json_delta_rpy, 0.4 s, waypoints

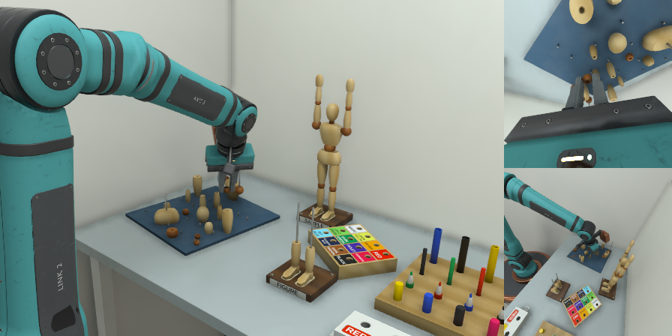R 654 193 93, 22 31 -93, -82 58 0, 17. Camera -200 -627 577, 71 61 -34, 66 -75 2

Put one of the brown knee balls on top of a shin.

{"arm": {"position": {"x": -43.4, "y": -124.4, "z": 76.0}, "rotation": {"roll": -0.5, "pitch": 0.1, "yaw": -25.7}, "grip": 0.00}}
